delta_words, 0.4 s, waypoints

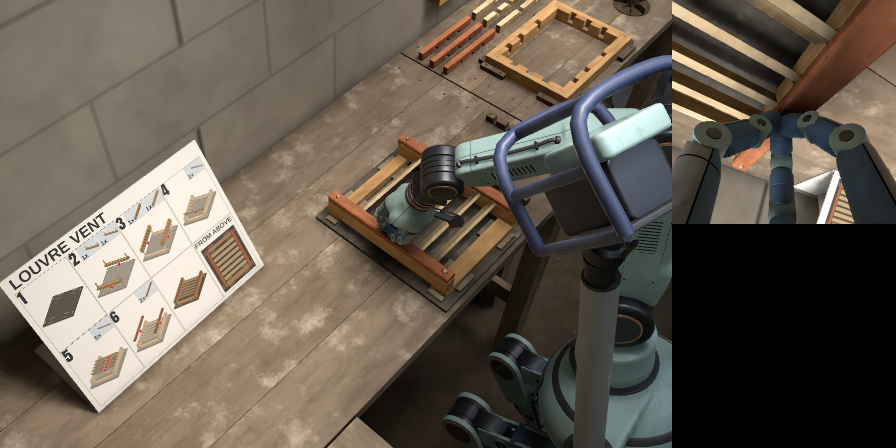R 109 1175 922, -28 93 26, -68 0 -74, 0, tips 0 -10 147, 4 2 145, -8 2 147. Base. Camera 1260, 0 78 62, 100 0 0

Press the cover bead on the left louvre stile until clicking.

R down 13 away 1 tipaway 0t500515492i485491489m520490486
